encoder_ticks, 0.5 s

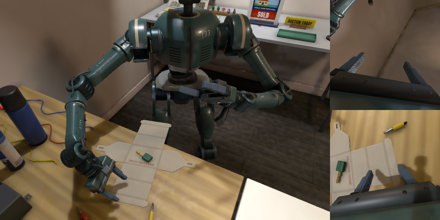R joints 63 48 -67 62 -76 74 -67, 564 -303 848, 9 51 -86, 95 -29 -8, 70. L joints 44 31 -49 112 -13 18 37, 441 -38 1173, 17 -86 47, 68 45 58, 110. Torso joints 380. Base. Camera 956 -145 1552, -75 3 -67, 6 100 -3
2768,2599,1287,2757,1179,2894,1290,70,2551,2401,1486,3322,1906,2252,2463,110,380,0,0,2048

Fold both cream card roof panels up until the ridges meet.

2768,2590,1284,2738,1172,2892,1278,70,2606,2366,1421,3310,1767,2338,2399,110,379,0,0,2048
